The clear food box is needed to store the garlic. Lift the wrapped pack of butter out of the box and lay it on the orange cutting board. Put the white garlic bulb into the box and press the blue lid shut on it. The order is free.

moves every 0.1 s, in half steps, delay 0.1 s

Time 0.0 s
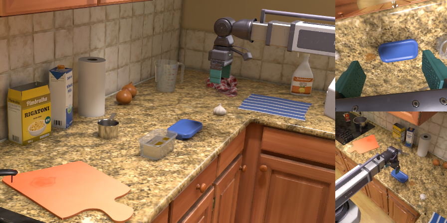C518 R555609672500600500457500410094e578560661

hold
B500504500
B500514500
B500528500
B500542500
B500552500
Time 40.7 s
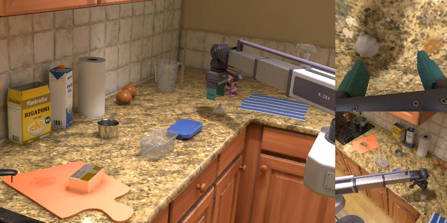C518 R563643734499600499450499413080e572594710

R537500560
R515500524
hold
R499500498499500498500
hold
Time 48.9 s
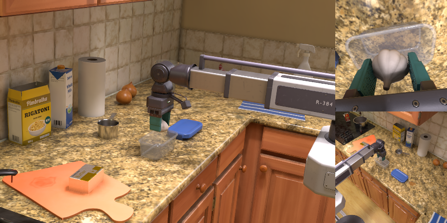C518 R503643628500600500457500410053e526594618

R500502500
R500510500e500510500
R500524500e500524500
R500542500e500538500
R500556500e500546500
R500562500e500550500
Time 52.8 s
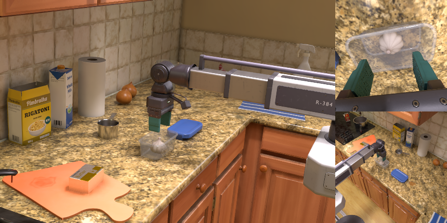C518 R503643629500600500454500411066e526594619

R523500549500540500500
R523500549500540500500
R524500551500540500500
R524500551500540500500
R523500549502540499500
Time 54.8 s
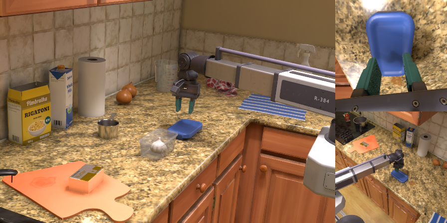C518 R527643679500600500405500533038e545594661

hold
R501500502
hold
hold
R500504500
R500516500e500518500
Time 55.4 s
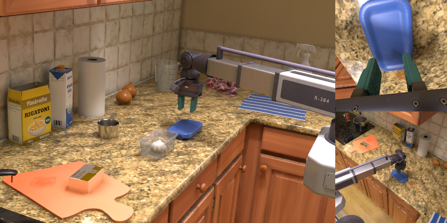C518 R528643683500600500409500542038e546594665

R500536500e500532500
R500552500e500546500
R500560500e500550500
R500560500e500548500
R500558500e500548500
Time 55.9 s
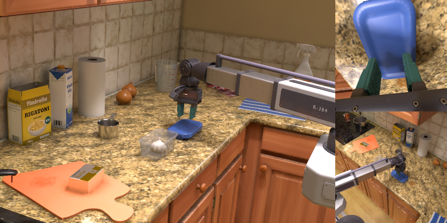C518 R528651683500600500409500542038e546602665

R500548500e500548500
R500530500e500530500
hold
hold
hold
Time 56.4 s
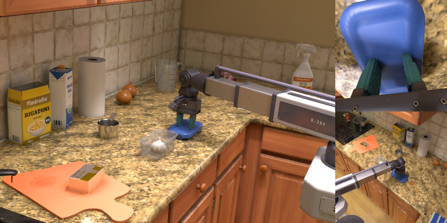C518 R528660683500600500409500542038e546611665

hold
hold
R499500498500502500500
R498500496500504500518
hold
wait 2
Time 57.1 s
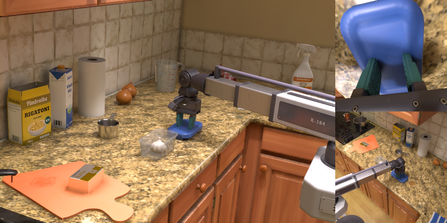C518 R528660682500600500410500544038e546611664

hold
hold
hold
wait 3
R500496500
R500482500e501482502
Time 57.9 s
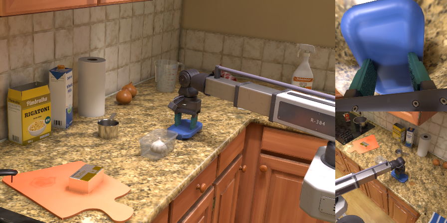C518 R528660682500600500410500544053e546611664

R500464500e501466502
R500448500e501454502
R500444500e501452502
R500446500e500452500
R500454500e500454500
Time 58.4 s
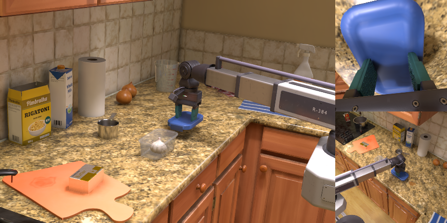C518 R528650682500600500410500544053e546603664

R500472500e500472500
hold
hold
hold
hold
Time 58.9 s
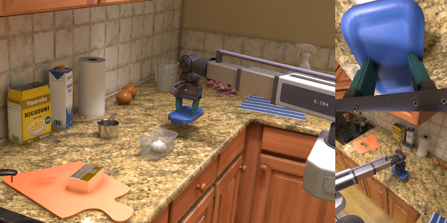C518 R528646682500600500410500544053e546597664

R491498478489500505500
R478498455480500509500
R467498434
R461500419493500503500
R457500410
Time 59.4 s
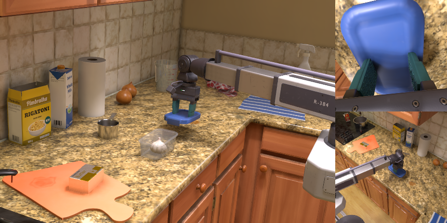C518 R524645673496600492410500544053e544597661

R457500410
R456500412
R456500412
R456500412
R458500412
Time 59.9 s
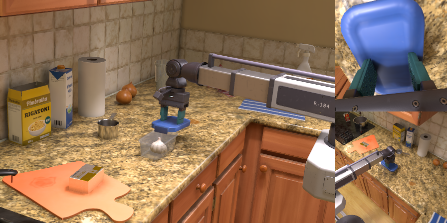C518 R513645650496600491410500544053e536597642

R457500410
R459500415
R469500437
R479500461
R489500479
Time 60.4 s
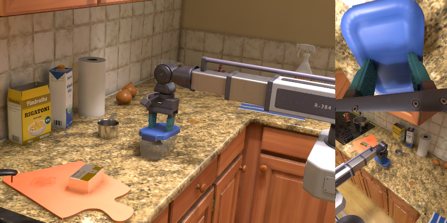C518 R503645631496600491410500544053e528597624

R492500486502500499500
R494500492506500489500
R496500495511500480500
R497500499510500483500
hold
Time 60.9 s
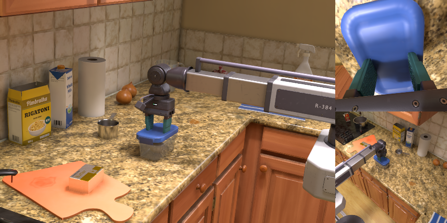C518 R501645628504600496410506544053e523597620

hold
hold
R500506500e499506503
R500514500e498514501
R500516500e498516501
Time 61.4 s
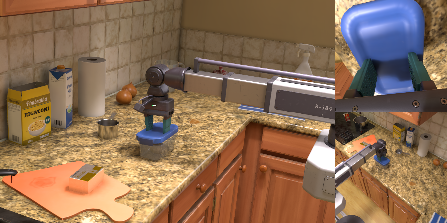C518 R501646628506600497410507544053e522597619

hold
hold
hold
hold
R504500498
R509500496
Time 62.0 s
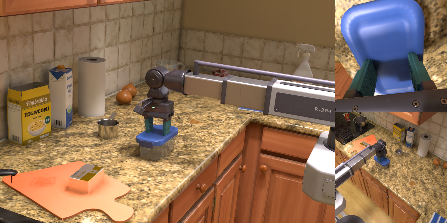C518 R501648628506600497410507544053e522599619

R509500496503500507500
R506500498506500513500
R502500499
R500500500502500504500
hold
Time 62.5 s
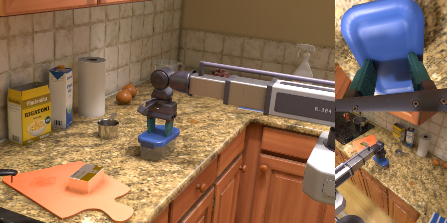C518 R503648627500600500410500544053e526599617

hold
hold
hold
R500504500
R500512500e500512500
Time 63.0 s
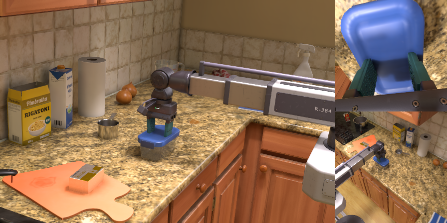C518 R503648627500600500410500544053e526599617

R500518500e500518500
R500516500e500516500
hold
hold
R500506500500500500493
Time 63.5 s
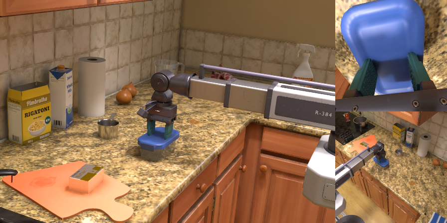C518 R503650627500600500410500544053e525602617

hold
R496504502
R496504502500500500490
hold
hold
R494504502
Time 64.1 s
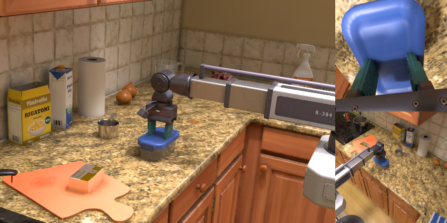C518 R503650627500600500410500544049e526602617

hold
R494504502500500500500
R494504502500500500505
R494502502500500500507
R494494502e502490499
R496480502e502476499
R496460502e500462500
R502442499e500452500
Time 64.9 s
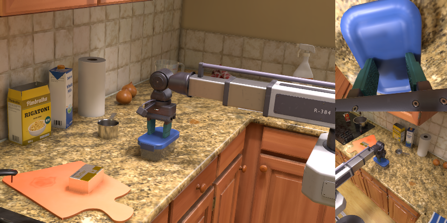C518 R502648627500600500410500544046e526600617

R500436500e500448500
R498440501e500450500
R500438500e500452500
R502440499e500452500
R500440500e500452500
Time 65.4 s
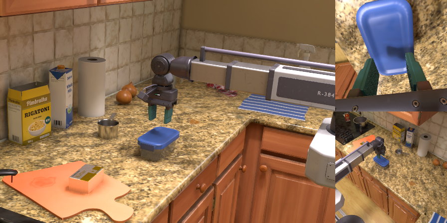C518 R503635627500600500410500544046e526587617

R500440500e500452500
R500448500e500452500
R500464500e500464500
hold
hold
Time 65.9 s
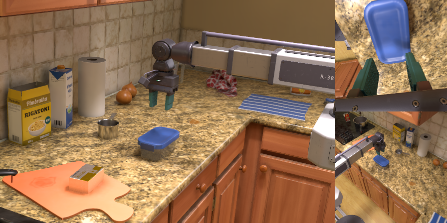C518 R503624627500600500410500544046e526575617

hold
R500500500
hold
hold
hold
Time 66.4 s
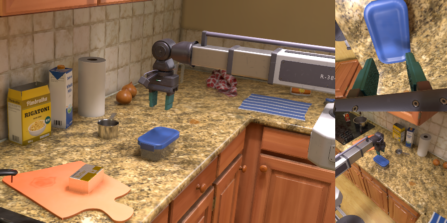C518 R503624627500600500410500544046e526575617

hold
hold
hold
hold
hold
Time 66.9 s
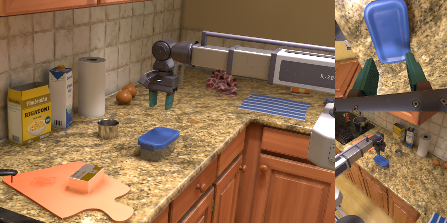C518 R503624627500600500410500544046e526575617

done
